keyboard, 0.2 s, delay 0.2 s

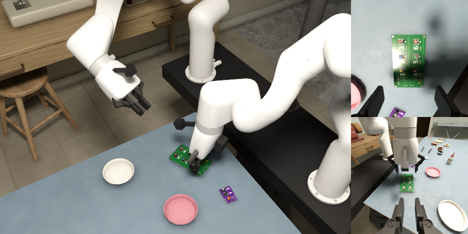R -108 789 789, 70 50 -51, -59 0 -81, 21. L 79 886 670, -6 100 4, 59 0 81, 89. Camera 941, 0 73 68, 100 0 0

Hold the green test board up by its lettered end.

L> a1 f13 s1 x5
